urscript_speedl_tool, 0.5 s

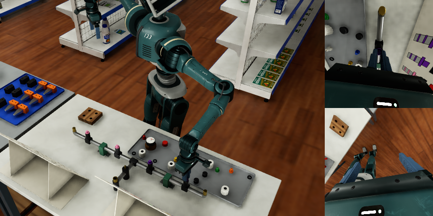R -381 901 1747, 0 100 0, -44 0 90, 110. L 117 1169 914, 0 100 -1, -64 0 -77, 11. Base. Camera 2127, 1 65 76, 100 -1 0

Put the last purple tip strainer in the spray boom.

speedl(in_tool([0.000, 0.000, 0.000, 0.00, 0.00, 0.00]), a=5) # right
rq_move(0) # right
speedl(in_tool([0.000, 0.000, 0.005, 0.00, 0.00, 0.00]), a=5) # left
rq_move(198) # left
set_base([0.000, 0.000, 0.000])
